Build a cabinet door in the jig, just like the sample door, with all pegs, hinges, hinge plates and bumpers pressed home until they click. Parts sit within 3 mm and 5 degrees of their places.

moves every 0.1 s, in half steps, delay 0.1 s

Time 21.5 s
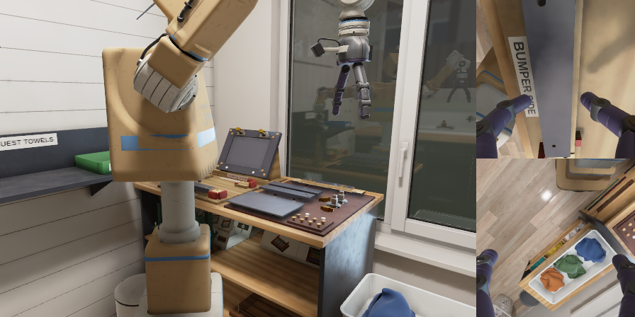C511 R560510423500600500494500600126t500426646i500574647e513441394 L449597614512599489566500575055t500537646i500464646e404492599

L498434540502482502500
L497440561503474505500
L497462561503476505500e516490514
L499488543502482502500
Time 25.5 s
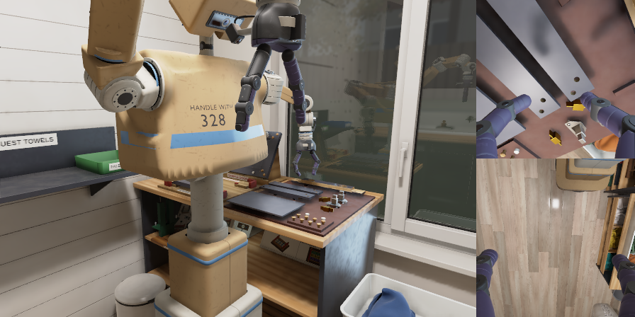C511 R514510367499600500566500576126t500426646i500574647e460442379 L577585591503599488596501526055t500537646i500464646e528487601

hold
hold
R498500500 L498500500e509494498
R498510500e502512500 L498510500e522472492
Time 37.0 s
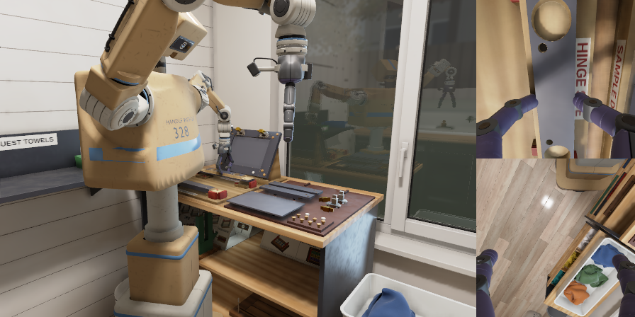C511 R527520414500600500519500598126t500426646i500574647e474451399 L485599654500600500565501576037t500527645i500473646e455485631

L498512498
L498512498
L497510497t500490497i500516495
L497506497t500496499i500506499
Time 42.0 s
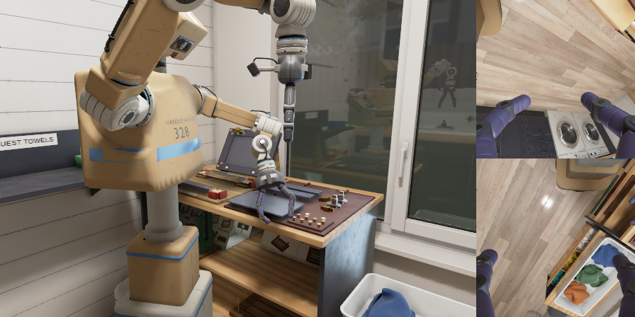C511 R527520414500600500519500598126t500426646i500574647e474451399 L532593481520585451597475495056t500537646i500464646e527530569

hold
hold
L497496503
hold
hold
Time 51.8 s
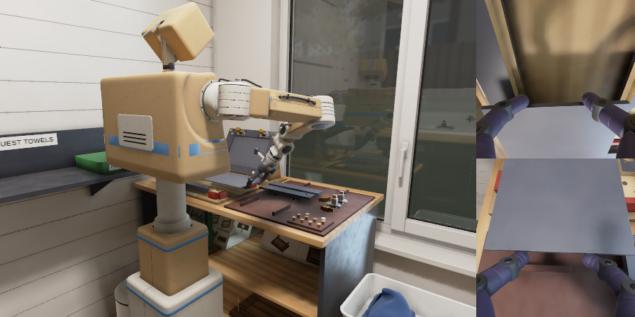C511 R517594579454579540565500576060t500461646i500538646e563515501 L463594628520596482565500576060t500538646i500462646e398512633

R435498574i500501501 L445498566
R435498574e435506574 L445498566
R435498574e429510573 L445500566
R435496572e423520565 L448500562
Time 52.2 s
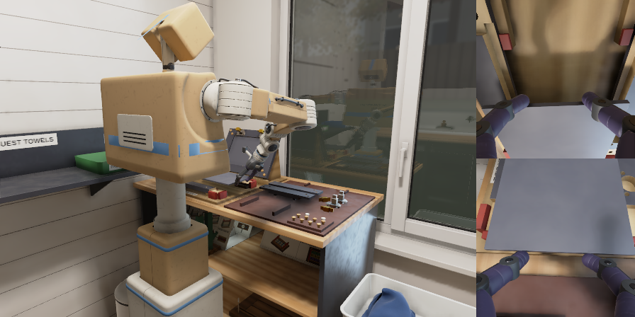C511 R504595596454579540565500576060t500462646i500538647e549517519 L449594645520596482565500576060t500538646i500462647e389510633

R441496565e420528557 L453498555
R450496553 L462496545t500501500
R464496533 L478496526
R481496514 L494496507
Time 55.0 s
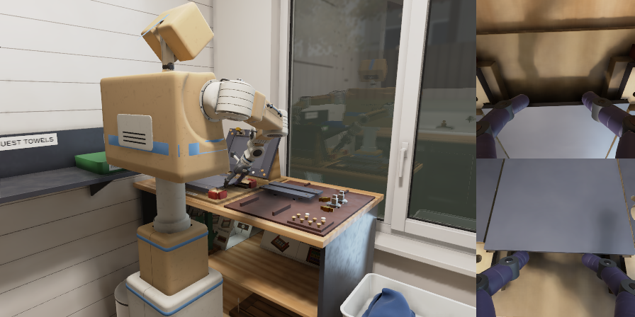C511 R494603608455580540566500576060t500461646i500538647e533525528 L439603657520596482565500576060t500538646i500462647e391513633

R492498500 L504496493
R492502500503500503500 L506496493502502500500
R494504499
R496500501 L508496493i500499500
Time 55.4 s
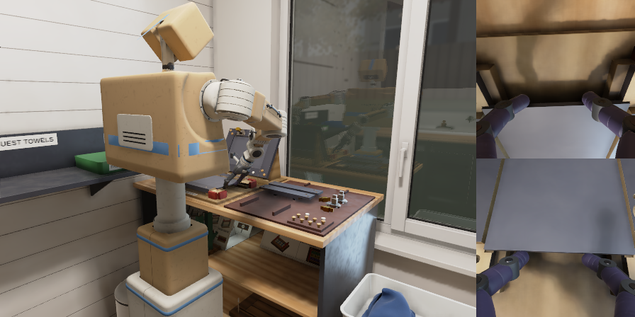C511 R493604609454579540566499575060t500461646i500538647e533526528 L439604657520596483565500576059t500539646i500462647e391514633

R498496500 L507496495
R501494496 L502494498
R504494493502500502500i500503500 L498494500
R506496489 L494496501t500501500i500501500
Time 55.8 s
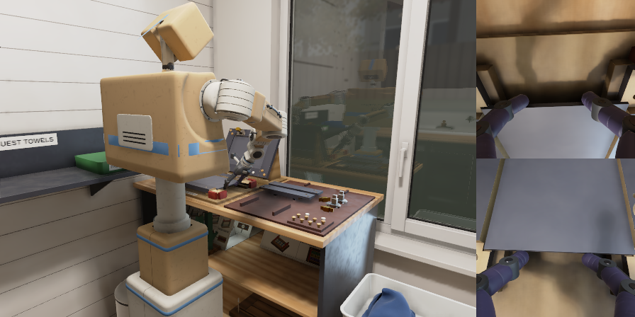C511 R494604609454579541566499576061t500461646i500539647e533527528 L439604658520596483566500575060t500538646i500461647e392514633

R508496490 L494496501
Ri500499500 L494496499
Ri500498500
hold
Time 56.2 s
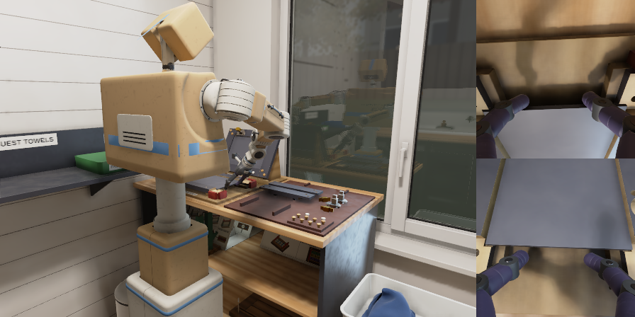C511 R495604608453578541566499575062t500461646i500539647e535527527 L438604659520596483566500575060t500539646i500462647e391514633

hold
hold
hold
R500494492 L501494494
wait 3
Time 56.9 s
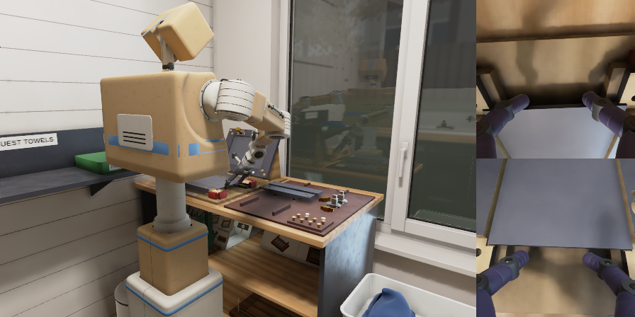C511 R495604607453578541566499575061t500461646i500539647e535527527 L439603659520596483566500575060t500539646i500462647e391513633

R499476496 L499494496
R499456494 L499492494
R504442489500496498500 L501490494
R510440480498492498500e523456499 L501490496
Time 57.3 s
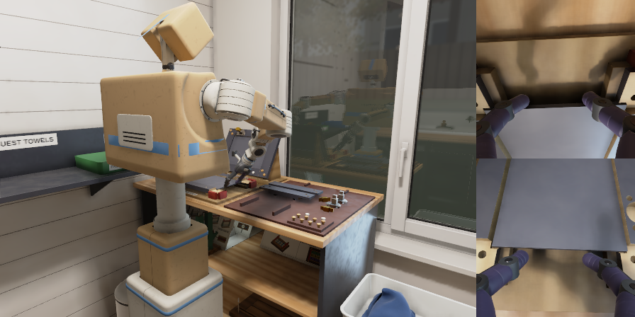C511 R495600607454578541566499575061t500461646i500539647e537525526 L439603659520596483566500575060t500539646i500462647e391513633

R530444453493480492500 L501488496
R551452425490468488500 L499488496
R566460404489460483500 L499486496
R572468393488454481500 L499488494
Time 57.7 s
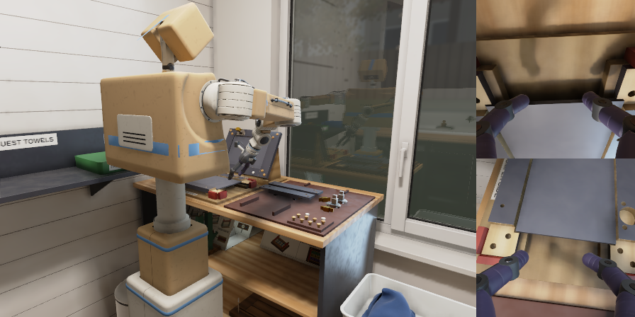C511 R502588597453583531553498585061t500461646i500539647e548512521 L439601659520596483566500575060t500539646i500462647e391512633

R575472387488452479500e534432473 L499488496
R575476387490450479500 L499488496
R575480387492450478500 L499486496
R576482385492450478500 L501486496
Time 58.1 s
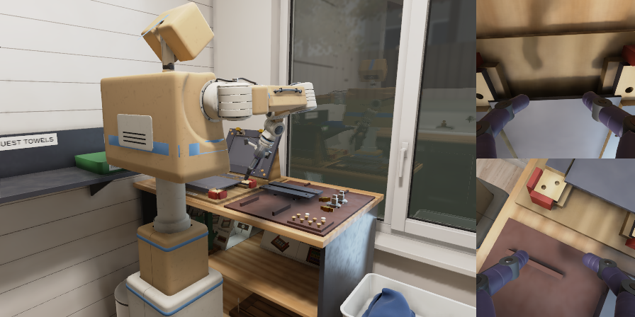C511 R516584577458590513527498596061t500461646i500538647e554502515 L439600659520596483566500575060t500539646i500462647e390512633

R575484387495452476500 L501488496
R575484387497452477500e525448448 L501488496
R576486383499450475500e525450440 L499488496
R576486383501450476500e525456432 L499486496
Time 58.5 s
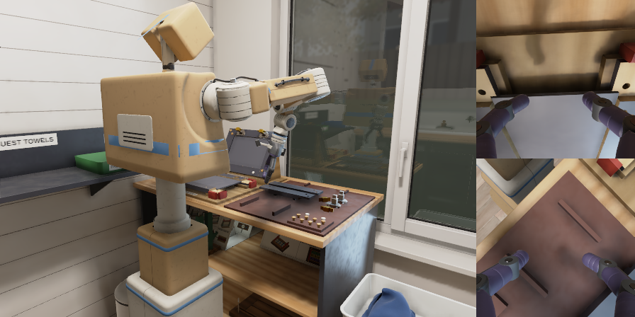C511 R533581552473596499489499599061t500461646i500538647e562489501 L439598659520596483566500575060t500539646i500462647e390510633

R576486383503450476500e525462421 L499488496
R576486385505452478500 L499490496
R571488388507454479500 L499492496
R563490399508458481500 L501492496
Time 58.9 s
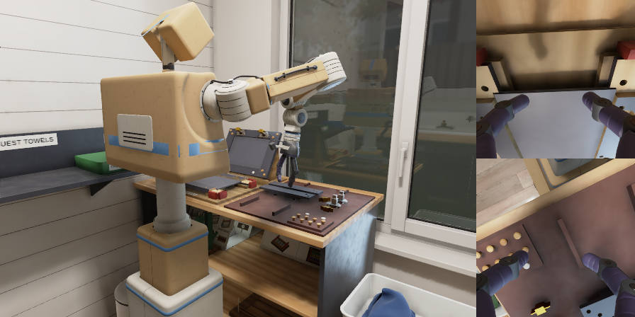C511 R547578532488599496460499592061t500461646i500538647e566484487 L439596659520596482566500575060t500539646i500462647e390510633

R550492421507466485500 L501492496
R534494446504478491500 L499492496
R518496473
R504498491498496498500
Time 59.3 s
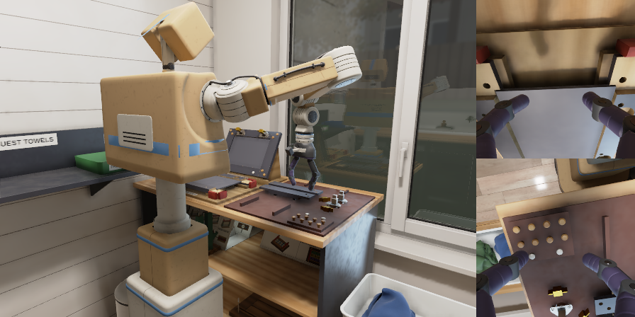C511 R558577515499600500439499579061t500461646i500538647e569484468 L439595658520596483566500575060t500539646i500462647e389509633

hold
hold
hold
hold
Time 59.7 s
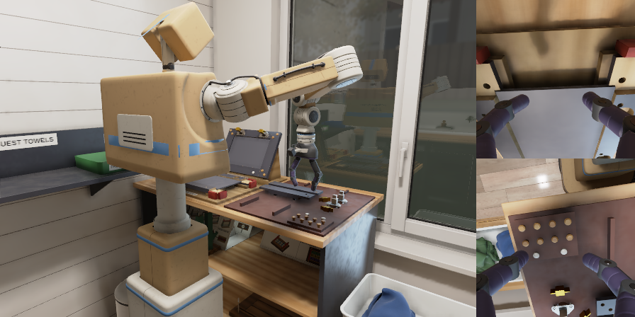C511 R558577514500600500438500578061t500461646i500538647e569484467 L439595658520596483566500575060t500539646i500462647e389509633

R500498498
R500498500
hold
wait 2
R498494498 L498492498
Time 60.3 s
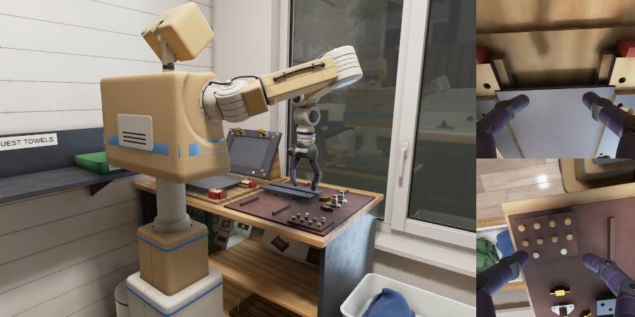C511 R559577515500600500438500578061t500461646i500538647e569484468 L439595658520596483566500575060t500539646i500462647e389509633

R498482498e507510497 L500480498e508486500
R498464498e512516492 L500464498e508476500
R500452498e512510492 L501450496e508468500
R501456496e509500498 L499454496e506470499
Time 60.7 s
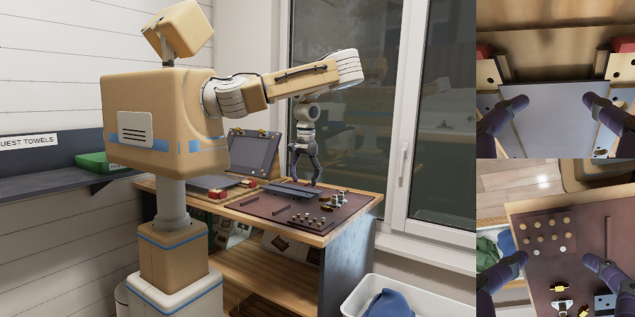C511 R559572515500600500438500578061t500461646i500538647e570485466 L439590659520596483566500575060t500539646i500462647e389507633

R498462498e506494501 L497460495e508472500
R498464498e503486503 L498462498e511470498
R498462498e503478505 L498462498e510470500
R498460498e501470504 L499460496e508468500
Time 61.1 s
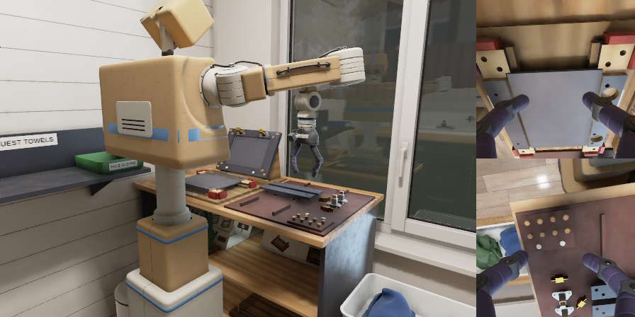C511 R559564515500600500438500578061t500461646i500538647e571484465 L439582659520596483566500575060t500539646i500462647e389500633

R498462498e501466504 L499462496e508470500
R498466498e501466504 L498464498e510472500
R498480498e501476504 L498478498e513484499
hold
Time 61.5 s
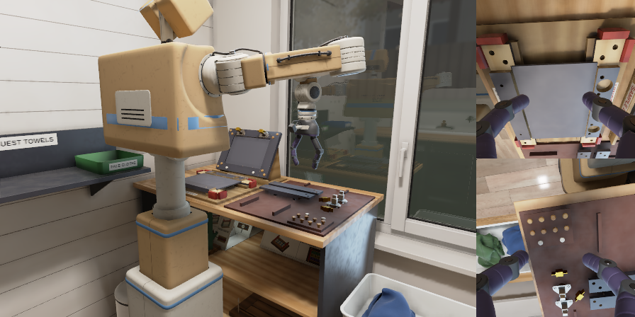C511 R559557515500600500438500578061t500461646i500538647e571476466 L439575658520596483566500575060t500539646i500462647e390493633

L499498496
hold
hold
hold
B499496494
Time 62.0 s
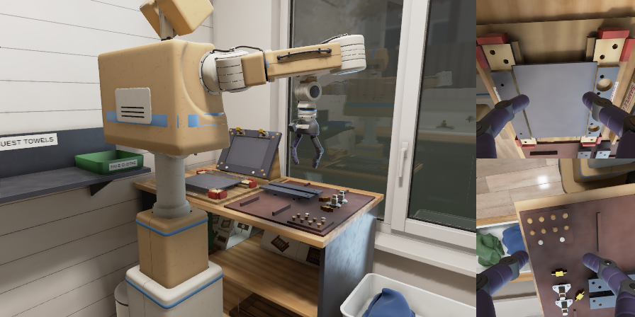C511 R559557515500600500438500578061t500461646i500538647e571476466 L439575658520596483566500575060t500539646i500462647e390493633

B496486481
B492473465
B488462449
B485453437
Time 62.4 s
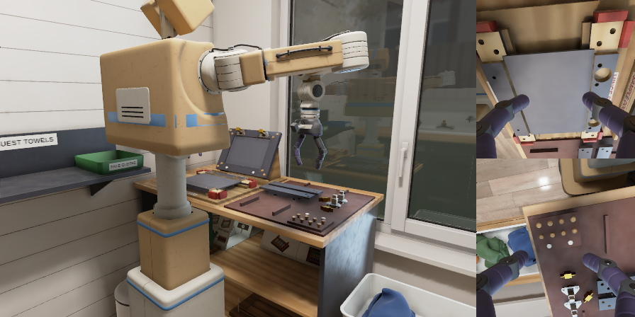C511 R562557501500600499443501582061t500461646i500538647e572476444 L452576653519596481571500571060t500539646i500462647e406493628

B483448431
B483447429
B484450431
B485454437
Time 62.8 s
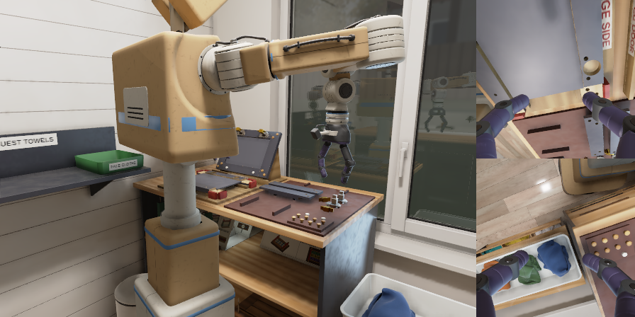C511 R569558463500600500458500591061t500461646i500538647e569476413 L486575631515596478582500558060t500539646i500462647e432493618

B489465452
B492475468
B497488484
B503492487
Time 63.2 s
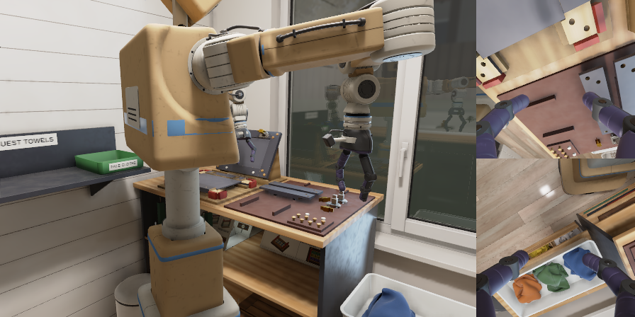C511 R569558431500600500471500596061t500461646i500538647e562476382 L511574609512596477589500545060t500539646i500462647e456493605

B510488477
B517479461
B522471446
B527464435
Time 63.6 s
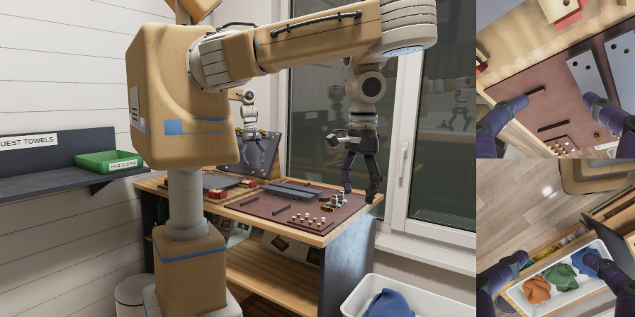C511 R571557420500600499480501598061t500461646i500538647e561476365 L530575602510596475593500537060t500539646i500462647e480493598

L500494492 B529461430
B528461430
B527462432
B523469444
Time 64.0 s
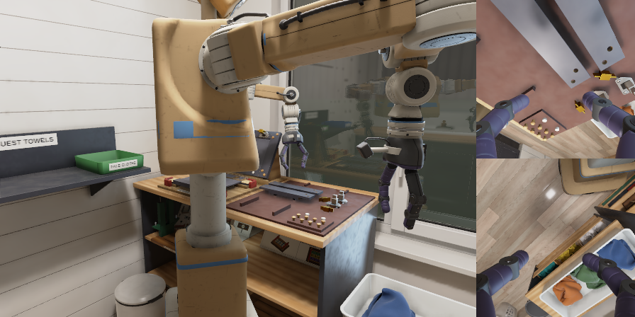C511 R577557387500600500500500600061t500461646i500538647e555476338 L572575574505596474598500518060t500539646i500462647e521493582

B518477457
B511485472
hold
hold
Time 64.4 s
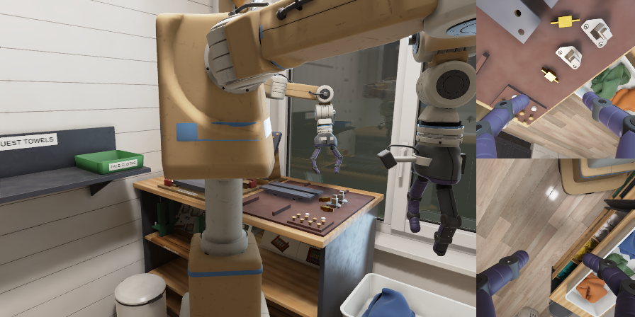C511 R577558370500600500511500599061t500461646i500538647e551476326 L592575556502596474600500507060t500539646i500462647e538493573

hold
hold
hold
hold
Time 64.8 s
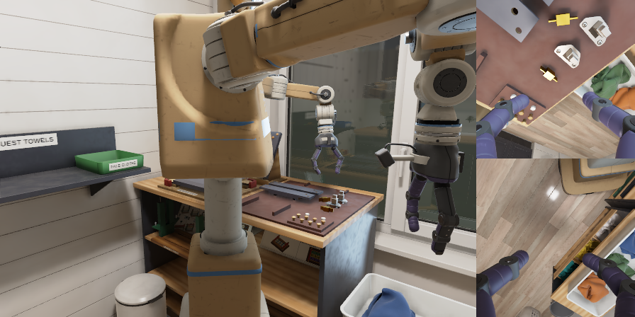C511 R576557371500600500511500599061t500461646i500538647e551476326 L591575557502596473600500508060t500539646i500462647e538493573

hold
hold
R496496501
hold
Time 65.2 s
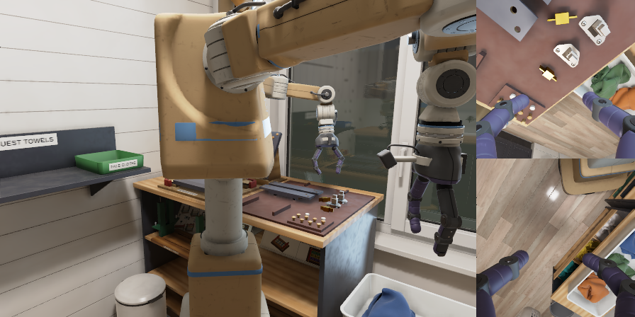C511 R576557370500600500510500599061t500461646i500538647e551476326 L591575557502596473600500508060t500539646i500462647e538493573

R498498500 L496496499t500501500i500499500
L489492512502494500500
L481490531506484501500e480486516
L467502556510472502500i500499500e467484528
